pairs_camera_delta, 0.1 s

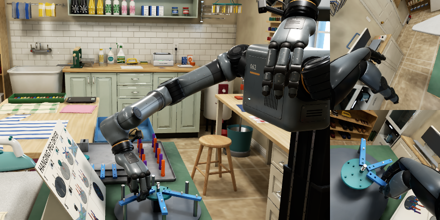R -78 258 1131, 1 97 24, 62 18 -76, 11, tips 16 33 123, 25 60 125, 6 61 124, -13 42 57. L 226 -50 729, -1 97 25, 47 -21 86, 96, tips 17 13 122, 29 -106 123, 6 -107 125, -18 -107 121. Base. Camera 605, 2 -97 -24

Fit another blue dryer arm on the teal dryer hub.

R: position x=+0 y=+5 z=+1 rotation rx=+0.0 ry=-0.1 rz=+0.1 grip=-11 thumb thumb_x=+2 thumb_y=+17 thumb_z=-5 index index_x=-1 index_y=-10 index_z=-3 middle middle_x=+0 middle_y=-8 middle_z=-4 ring ring_x=+0 ring_y=-1 ring_z=+1 | L: position x=+0 y=+0 z=+0 | base forward=+0 left=+0 turn_left=+0.0
